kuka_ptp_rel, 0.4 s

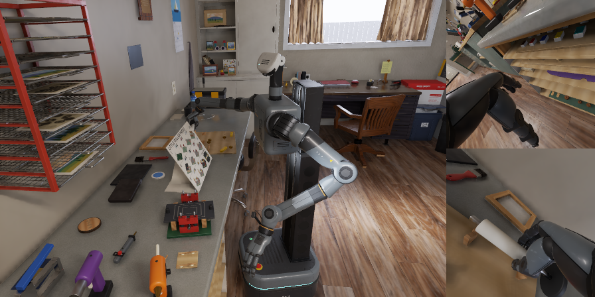R joints 13 73 1 52 87 -58 -32, 486 -747 845, -1 0 -100, 99 -11 -1, 24, tips 17 27 123, 25 67 125, 6 68 124, -14 68 121. L joints -52 37 -9 116 -21 -43 84, 240 435 634, 0 0 -100, -71 -70 0, 96, tips 17 13 122, 29 -106 123, 6 -107 125, -18 -107 121. Torso joints 604. Base. Camera 430 1312 1568, -8 -91 -41, -99 10 -4

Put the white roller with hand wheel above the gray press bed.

R: PTP_REL {A1 -8.39, A2 5.34, A3 3.55, A4 19.06, A5 -2.76, A6 -0.43, A7 17.54}
R: GRIP(9.2)
R: SET_thumb({thumb_x -1.4, thumb_y -0.4, thumb_z 0.4})
L: PTP_REL {A1 0.05, A2 0.01, A3 -0.04, A4 0.06, A5 0.01, A6 -0.14, A7 -0.03}
